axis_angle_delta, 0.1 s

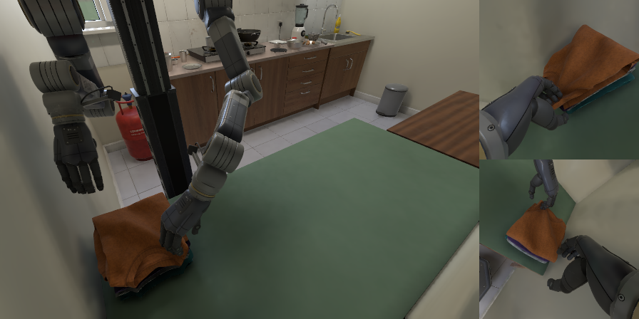R 295 -269 992, -14 -13 -98, 99 -4 -14, 59, tips 15 10 124, 21 84 125, 4 85 125, -12 85 122, -27 87 109. L 504 -132 888, 0 0 -100, -2 100 0, 36, tips 15 -23 124, 21 -75 125, 4 -71 125, -12 -72 122, -28 -74 109. Base. Camera 838 -180 1354, -67 42 -61, 54 84 -2

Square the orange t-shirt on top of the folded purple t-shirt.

right position: 0.0 0.0 0.0; gripper: 6.0; thumb: 0.0 0.0 0.0; index: 0.0 0.0 0.0; middle: 0.0 0.0 0.0; ring: 0.0 0.0 0.0; little: 0.0 0.0 0.0
left position: -0.1 0.4 0.1; rotation: 0.96 0.29 -0.01 0.1; gripper: 3.9; thumb: 0.0 0.1 0.0; index: 0.0 -0.2 0.0; middle: 0.0 -0.1 0.0; ring: 0.0 -0.1 0.0; little: 0.0 -0.1 0.0
base: 0.0 0.0 0.0
